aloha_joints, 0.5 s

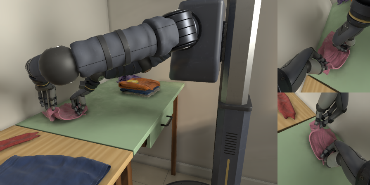R joints 56 -2 -77 76 20 -78 68, 555 126 817, 0 0 -100, 99 13 0, 0, tips 9 50 119, 19 53 124, 2 59 126, -13 52 122, -28 53 109. L joints 73 49 -84 82 94 -48 -24, 615 222 881, 0 0 -100, -64 77 0, 1, tips 14 -38 125, 21 -54 126, 4 -55 126, -13 -48 122, -28 -49 110. Torso joints 685. Base. Camera -75 823 1201, 39 -87 -31, -92 -40 -4
[1.280, 0.857, -1.459, 1.430, 1.643, -0.829, -0.416, 0.01, 0.014, -0.038, 0.125, 0.021, -0.054, 0.126, 0.004, -0.055, 0.126, -0.013, -0.048, 0.122, -0.028, -0.049, 0.110, 0.981, -0.035, -1.346, 1.320, 0.348, -1.364, 1.180, 0.00, 0.009, 0.050, 0.119, 0.019, 0.053, 0.124, 0.002, 0.059, 0.126, -0.013, 0.052, 0.122, -0.028, 0.053, 0.109, 0.685, 0.000, 0.000, 0.000]

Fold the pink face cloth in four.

[1.284, 0.873, -1.453, 1.456, 1.651, -0.843, -0.424, 0.00, 0.022, -0.084, 0.099, 0.019, -0.027, 0.113, 0.005, -0.041, 0.119, -0.013, -0.047, 0.121, -0.028, -0.050, 0.110, 0.993, 0.003, -1.326, 1.413, 0.368, -1.419, 1.166, 0.00, 0.020, 0.077, 0.102, 0.020, 0.034, 0.114, 0.005, 0.043, 0.119, -0.013, 0.050, 0.121, -0.027, 0.052, 0.109, 0.685, 0.000, 0.000, 0.000]
